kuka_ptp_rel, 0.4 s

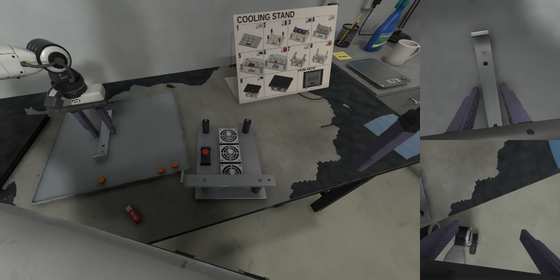R joints -26 132 28 116 -58 71 -140, 392 -295 168, 0 0 -100, 0 -100 0, 128. L joints 107 74 -121 94 -86 75 47, 433 465 17, 0 0 -100, -49 87 0, 44. Torso joints 206. Base. Head 15 52. Camera 143 19 468, 60 16 -78, 25 -97 0

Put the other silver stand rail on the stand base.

L: PTP_REL {A1 -0.05, A2 -0.07, A3 -0.03, A4 -0.09, A5 0.03, A6 -0.03, A7 -0.01}
L: GRIP(4.3)
